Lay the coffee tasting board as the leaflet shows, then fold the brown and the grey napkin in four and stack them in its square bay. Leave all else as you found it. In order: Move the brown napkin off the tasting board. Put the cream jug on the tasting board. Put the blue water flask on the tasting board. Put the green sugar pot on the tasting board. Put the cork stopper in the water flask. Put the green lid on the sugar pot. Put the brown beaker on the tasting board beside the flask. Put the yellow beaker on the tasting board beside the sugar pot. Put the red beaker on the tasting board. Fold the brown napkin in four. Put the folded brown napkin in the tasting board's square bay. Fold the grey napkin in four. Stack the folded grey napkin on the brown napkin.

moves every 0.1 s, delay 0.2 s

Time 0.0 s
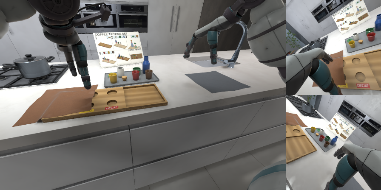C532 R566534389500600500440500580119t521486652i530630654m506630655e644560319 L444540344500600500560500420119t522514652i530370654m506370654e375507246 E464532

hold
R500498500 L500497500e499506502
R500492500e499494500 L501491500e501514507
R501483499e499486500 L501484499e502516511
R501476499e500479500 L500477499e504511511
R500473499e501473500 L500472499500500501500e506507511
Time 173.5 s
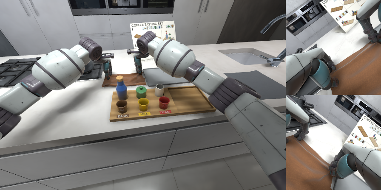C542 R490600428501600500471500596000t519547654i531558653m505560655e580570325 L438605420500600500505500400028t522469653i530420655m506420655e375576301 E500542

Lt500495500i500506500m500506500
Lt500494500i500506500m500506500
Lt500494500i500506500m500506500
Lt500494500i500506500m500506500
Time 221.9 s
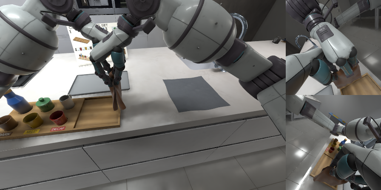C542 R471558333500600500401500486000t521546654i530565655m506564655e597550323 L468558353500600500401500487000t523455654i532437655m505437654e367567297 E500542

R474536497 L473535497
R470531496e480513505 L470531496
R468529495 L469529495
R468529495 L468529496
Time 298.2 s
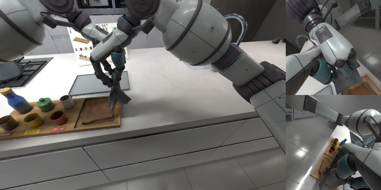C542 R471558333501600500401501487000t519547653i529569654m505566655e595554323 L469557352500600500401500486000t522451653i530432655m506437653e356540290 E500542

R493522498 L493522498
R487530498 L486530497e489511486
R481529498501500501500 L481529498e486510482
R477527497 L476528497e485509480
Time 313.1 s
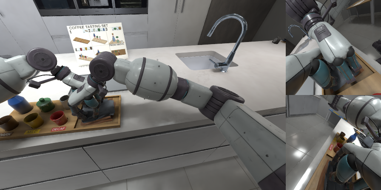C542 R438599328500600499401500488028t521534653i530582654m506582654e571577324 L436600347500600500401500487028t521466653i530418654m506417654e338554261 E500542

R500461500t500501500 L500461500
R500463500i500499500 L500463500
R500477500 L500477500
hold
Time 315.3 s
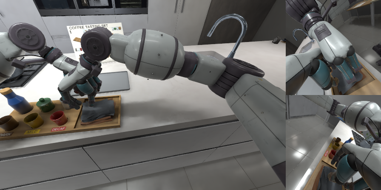C542 R439582328500600500401500487031t521532653i530584655m506583654e574553329 L436583347500600500401500487031t521468653i530417655m506417654e339549263 E500542

R509510507503499507500t500495500i500505500m500505500e521514494 L511515503
R515515511504499511500e532524489 L516521505e505505509
R517517513505499514500e537531485 L517521506500499500500
R516518512505499514500 L514520505
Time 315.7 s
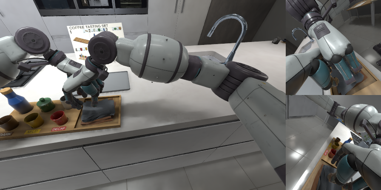C542 R441585330492600503401492486039t521528653i530588655m506588654e581558327 L439588348500600500401500487031t521468653i530417655m506417654e340550265 E500542

R512517509504499512500 L511521503
R506515506503499508500 L507518502
R503517503 L504517501
R502516502 L502516500
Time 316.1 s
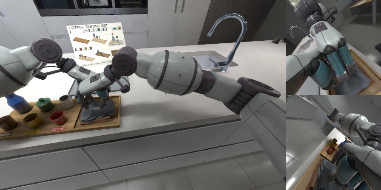C542 R445590334476597508404478485041t521528653i530588655m506588654e591567322 L444595350500600500401500486031t521468653i530417655m506417654e341552267 E500542

R502515501 L500514500
R501510500 L500508500
L500503500
hold
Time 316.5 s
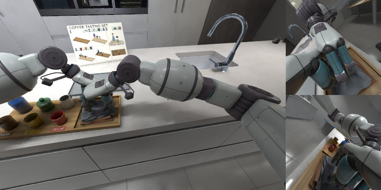C542 R446596335475596508404476484041t521528653i530588655m506588654e593573319 L444601350500600500401500486031t521468653i530417655m506417654e342555268 E500542

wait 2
R500501500 L500501500
R499502500 L500502500
R499502501
R499502501 L500502500
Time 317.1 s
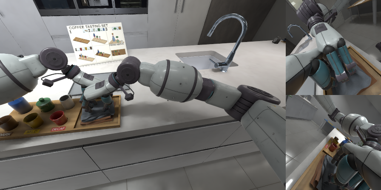C542 R446597335475596509404476484041t521528653i530588655m506588654e593574319 L445601350500600500401500486031t521468653i530417655m506417654e342555268 E500542

R500502500
R500502500 L500502500
R500501500
hold
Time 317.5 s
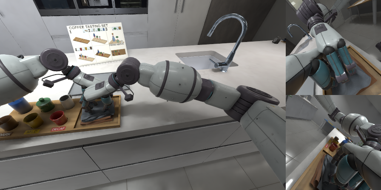C542 R446598335475596508404476484041t521528653i530588655m506588654e593574319 L445602350500600500401500486031t521468653i530417655m506417654e342556267 E500542

Lt500499500
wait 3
R500501500 L500502500
L500503500
R501501496
R502500491
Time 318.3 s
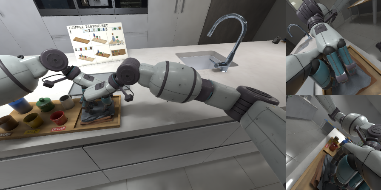C542 R446598335475596508404476484041t521528653i530588655m506588654e593574319 L445602350500600500401500486030t521467653i530417654m506417654e342556267 E500542

R503500488
R503500488 Lm500500501
R503500488
R503501489
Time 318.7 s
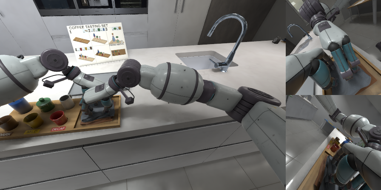C542 R447598331475596509404476484040t521528653i530588655m506588654e594575319 L445602350500600500401501486030t521467653i530417654m506417654e342556268 E500542

R502501493
hold
R500500500
Lm499499500
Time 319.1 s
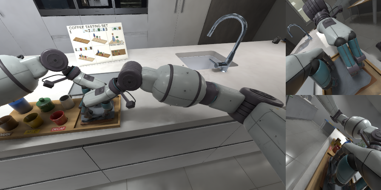C542 R448599328475596509404476484040t520528653i530588655m506588654e596575318 L445602350501600500401501486030t521467653i530417654m506417655e342556268 E500542

Rt502500501
hold
R500500498
R501500494t502500500
R503500489 Lm500499501
R504500488
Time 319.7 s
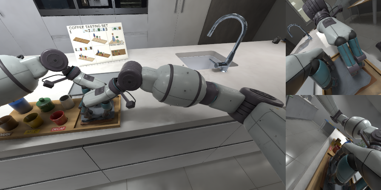C542 R448598327475596509404476484040t521528654i530588655m506588654e596575318 L445602350501600500401501486030t521467653i530417654m505417654e342556267 E500542

R503498488 Lt501500501m501499501
R502496489t499500500e504495500 Lm501499500
R502492490
R502488492 Li500500501
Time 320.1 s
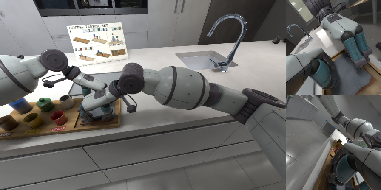C542 R449598322475596509404476484040t522528654i530588655m506588654e598575317 L445602350501600500401501486030t521468654i530417654m506417655e342556268 E500542

R501483494 L500499500
R501477497 L500492500t500500499
R501474499 L500481500
R501475500 L500470500i500500499m500501500
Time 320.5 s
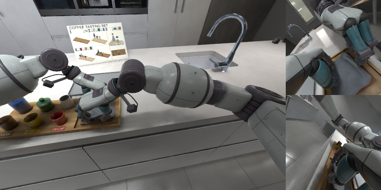C542 R450591319475596509404476484040t521528654i530588655m506588654e598571318 L445601350500600500401500486030t522467654i530417655m506416655e342556268 E500542

R501480500 L500464500
R501490500 L500464500e502486506
L500472500
L500485501
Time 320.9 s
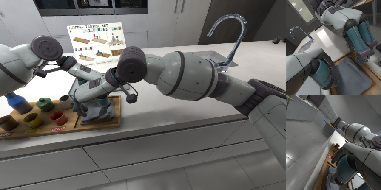C542 R450583319475596509404476484040t521528654i530588655m506588654e598567319 L445590350501600500401501486030t522467653i530417654m506417655e342553268 E500542

hold
L500500500
hold
hold
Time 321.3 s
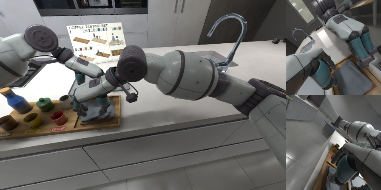C542 R450583319475596508404476484040t521528654i530588655m506588654e598567319 L445584350500600500401500486030t522467653i530417654m506417654e342550269 E500542

hold
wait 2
R500487500 L500489500t500504500i500496500m500496500
R502474500 L499477499t500505500i500495500m500495500
R508460500500501500500e504473504 L495464495500500501500
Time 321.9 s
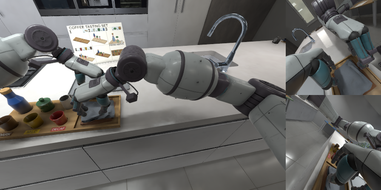C542 R450583319475596508404476484040t521528654i530588655m506588654e598567319 L445584350500600500401500486030t522467653i530417654m506417654e342550269 E500542

R516457498499503499500 L489460489500499501500
R526458498497508496500 L481460482500495500500
R533467497495513492500 L474466475499490500500
R540473497495516490500 L467474471499487500500e478484454
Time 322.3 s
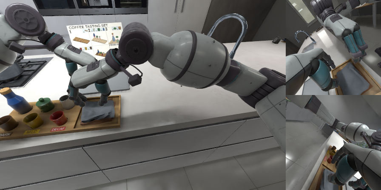C542 R455567319476597509404477487040t521528654i530588655m506588654e599558320 L442569347500600501401500485039t521472653i530412654m506412655e342546269 E500542

R544477497495516490500 L464480468500487500500
R547480496494515491500 L463483467500488500500
R545482497494514491500e528472484 L464484467499489500500
R537485498495512492500e523475486 L466485469499489500500
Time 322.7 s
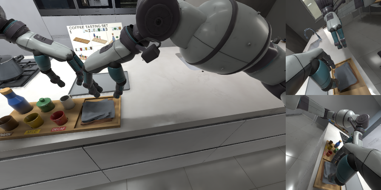C542 R475556317491599504401491512040t521528654i530589655m506588654e613543316 L426559333500600501406500466040t521472653i530412654m506412655e332540246 E500542

R526489499497509494500 L468486471499490501500
R513495499498505496500 L473489477499492501500
R504499500 L480492484499494500500
L490496493
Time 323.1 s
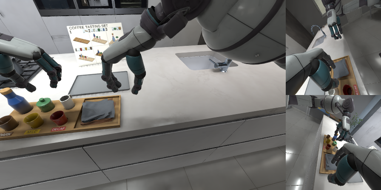C542 R486551316499600501403499525040t521528654i530589655m506588654e620536311 L413553321499600500411500454040t521472653i530412654m506412655e327537226 E500542

R500500502 L497499498
hold
hold
hold
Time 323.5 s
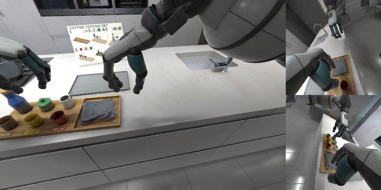C542 R487551317500600500403500525040t521528654i530589655m506588654e620535311 L411552319500600500413500451040t521472653i530412654m506412655e327536222 E500542

hold
hold
hold
hold
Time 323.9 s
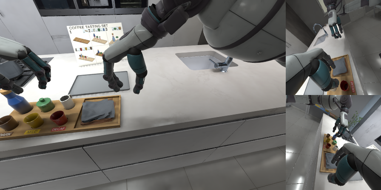C542 R487551317500600500403500525040t521528654i530589655m506588654e620535311 L411552319500600500413500451040t521472653i530412654m506412655e327536222 E500542

hold
hold
hold
hold
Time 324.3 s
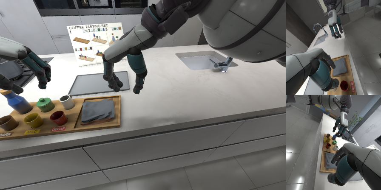C542 R486551317500600500403500525040t521528654i530589655m506588654e620535311 L411552319500600500413500451040t521472653i530412654m506412655e327536222 E500542

done
